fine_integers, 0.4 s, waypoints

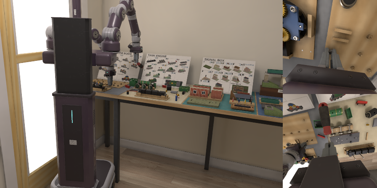R 463 -316 227, 6 -3 -100, -29 -96 1, 5. L 471 -93 20, -1 0 -100, 96 -29 -1, 11. Base. Camera -1618 -545 507, 96 8 -26, 9 -100 3
46291,-31580,22684,30870,-4611,1055,490,47125,-9265,1960,-25129,-18710,65,1143,0,0,0

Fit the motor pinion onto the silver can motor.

46354,-31549,22697,30917,-4593,1100,0,47080,-9227,3718,-25232,-18618,52,0,6,75,6
